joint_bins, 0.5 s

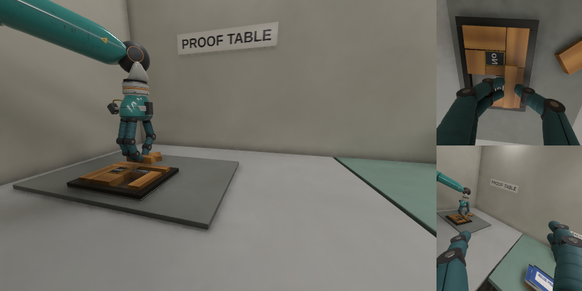R joints 17 62 36 131 116 -57 59, 355 -231 1268, 52 85 -7, 82 -47 33, 126, tips 0 -75 146, 12 74 147, -12 74 147. L joints 81 111 -88 108 -73 75 41, 316 511 973, -5 -3 -100, 86 51 -6, 15, tips 0 17 145, 12 -15 147, -12 -16 146. Torso joints 486. Base. Head 46 13. Camera 173 67 1095, 68 70 -23, 72 -70 0

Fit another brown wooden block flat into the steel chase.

128 128 128 128 128 128 128 255 128 128 128 128 128 128 128 128 128 127 115 131 133 124 126 145 1 128 128 128 128 128 128 128 128 128 128 128 128 128 128 128
